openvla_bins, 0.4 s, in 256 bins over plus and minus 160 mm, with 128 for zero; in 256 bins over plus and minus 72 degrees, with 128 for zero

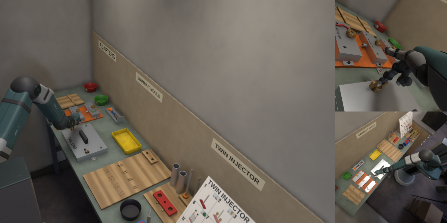R -532 87 1557, -11 60 79, 26 -75 60, 0, tips 56 86 90, 26 47 125, 6 44 75. Base. Camera 1069, 12 -82 -57

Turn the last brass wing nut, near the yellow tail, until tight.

127 134 120 128 128 128 0 130 130 129 130 128 128 128 128 128 128 128 128
